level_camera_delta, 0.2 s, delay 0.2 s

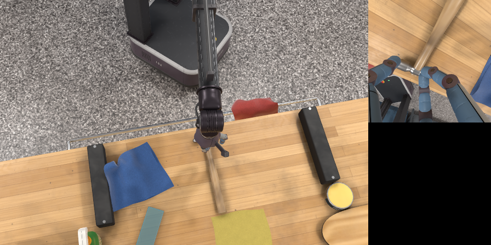R 115 1424 478, 0 100 3, -98 0 -18, 43, tips 0 -63 147, 7 -12 145, -2 -11 144. Camera 2419, 2 93 37, 100 -3 0

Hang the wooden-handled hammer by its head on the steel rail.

R500500500500500500480t500513500i500512502m500512502
